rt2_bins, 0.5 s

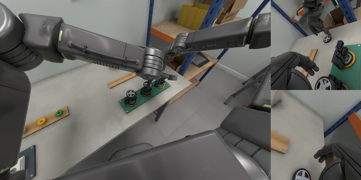R 568 -313 850, 0 -1 -100, 100 -1 0, 74, tips 13 -4 105, 20 82 105, 5 82 105, -8 34 55, -18 33 50. L 398 -156 898, 2 -1 -100, -93 36 -2, 56, tips 13 -6 105, 20 -74 106, 5 -74 106, -8 -34 55, -18 -33 50. Base. Camera 125 -21 1224, 59 -15 -80, -25 -97 0

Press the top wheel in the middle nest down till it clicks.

0 128 128 128 128 128 128 23 128 128 128 128 128 128 128 128 128 128 128 128 128 128 128 128 127 123 128 128 128 92 128 126 128 128 130 128 128 131 128 128 128 128 128 128 128 128 128 128
